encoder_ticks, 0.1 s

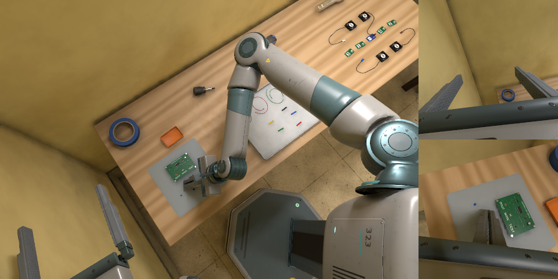R joints 66 45 -107 130 -159 71 84, 517 -157 21, 52 16 -84, 29 -96 0, 5. L joints 56 -11 -1 115 37 -105 169, 687 -16 508, 61 -72 -32, -77 -64 -1, 128. Torso joints 760. Camera 449 -44 997, 2 -29 -96, -99 -16 3
2801,2562,834,3529,236,2851,3008,5,2686,1920,2038,3354,2463,853,3970,128,760

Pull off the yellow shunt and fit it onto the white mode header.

2797,2564,834,3530,226,2852,3011,0,2686,1920,2038,3354,2463,852,3971,128,760
